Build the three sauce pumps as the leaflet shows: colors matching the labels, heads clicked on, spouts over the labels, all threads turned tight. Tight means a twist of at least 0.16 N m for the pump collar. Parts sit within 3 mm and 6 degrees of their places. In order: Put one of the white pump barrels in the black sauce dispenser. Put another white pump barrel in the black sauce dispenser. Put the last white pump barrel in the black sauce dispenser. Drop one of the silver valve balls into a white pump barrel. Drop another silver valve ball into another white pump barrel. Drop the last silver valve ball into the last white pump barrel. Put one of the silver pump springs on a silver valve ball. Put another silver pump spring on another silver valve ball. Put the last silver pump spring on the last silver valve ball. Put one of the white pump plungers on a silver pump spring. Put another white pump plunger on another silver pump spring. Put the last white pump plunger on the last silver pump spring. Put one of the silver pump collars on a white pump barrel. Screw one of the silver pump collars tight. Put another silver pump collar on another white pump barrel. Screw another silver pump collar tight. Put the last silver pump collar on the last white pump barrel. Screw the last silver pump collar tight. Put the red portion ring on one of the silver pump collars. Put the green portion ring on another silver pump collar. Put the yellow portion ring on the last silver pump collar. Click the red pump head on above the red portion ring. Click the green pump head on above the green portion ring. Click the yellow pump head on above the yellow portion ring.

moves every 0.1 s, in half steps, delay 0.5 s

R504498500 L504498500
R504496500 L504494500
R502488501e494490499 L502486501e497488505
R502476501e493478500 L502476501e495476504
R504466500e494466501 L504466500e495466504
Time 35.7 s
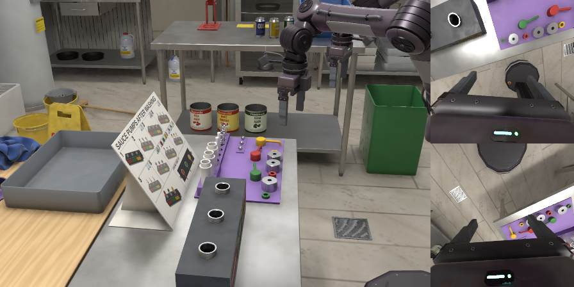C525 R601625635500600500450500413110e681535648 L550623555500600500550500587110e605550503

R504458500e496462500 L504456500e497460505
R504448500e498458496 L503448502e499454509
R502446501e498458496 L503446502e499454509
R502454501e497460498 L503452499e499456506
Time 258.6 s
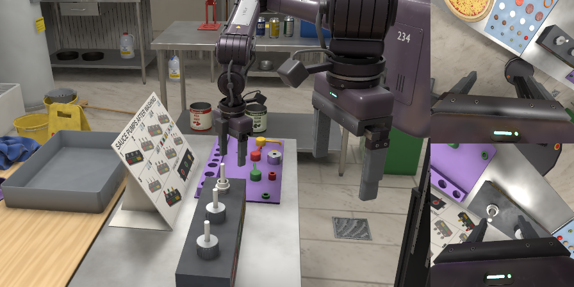C525 R510643531500600500566500425067e531546599 L542575390500600500469500595110e618503396

R540538591502468501500
R538538590500468500500
R538538590500468500500e593520536
R540538591502468501500e587504526
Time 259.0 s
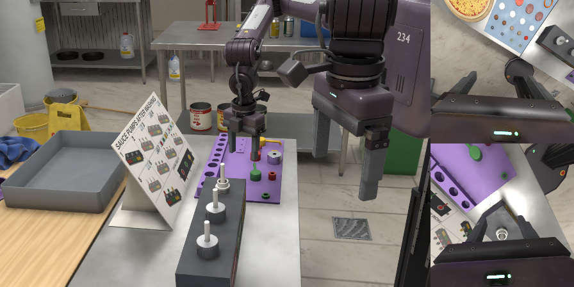C525 R518651552500600500582500442067e548554616 L542575390500600500469500595110e618503396

R539538593502468501500e580492519
R537538591500468500500e571490511
R537536589500470500500e566492508
R538538590502468501500e559494504
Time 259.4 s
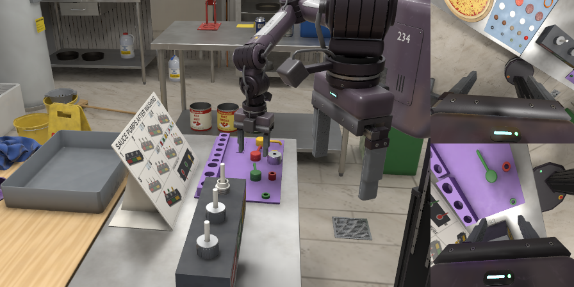C525 R528661574500600499594500466067e570560627 L542575390500600500469500595110e618503396

R538538590502468501500
R539538588500468500500
R538536587500470500500
R533530575502474501500
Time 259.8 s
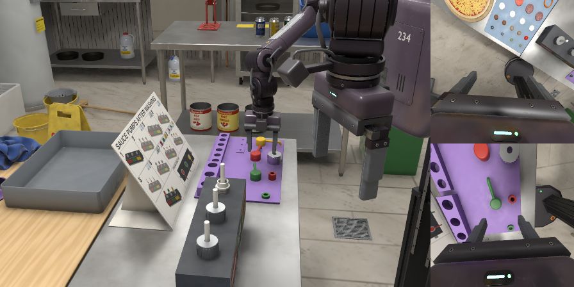C525 R535668592500600500599500486067e587559630 L542575390500600500469500595110e618503396

R524522553502480501500e512500500
R514512530500488500500e506502499
hold
hold
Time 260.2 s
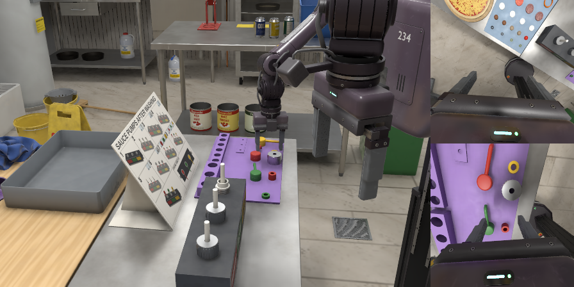C525 R544678614500600500599500513067e595556630 L542575390500600500469500595110e617503396

hold
hold
hold
hold
